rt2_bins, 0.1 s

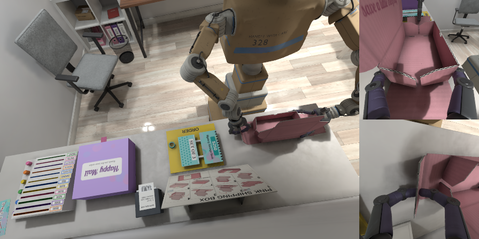R 458 -207 833, 14 34 -93, -3 94 34, 0, tips 0 -10 130, 0 6 130. L 462 91 833, 0 -88 -47, -100 0 -1, 126, tips 0 74 146, 0 -75 145. Base. Camera 789 -488 1767, -45 -5 -89, 13 98 -12

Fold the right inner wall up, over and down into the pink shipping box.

0 128 130 132 123 129 127 255 128 128 128 128 128 128 128 128 128 128 128 128 18 128 128 128 128 128 128 128 128 128
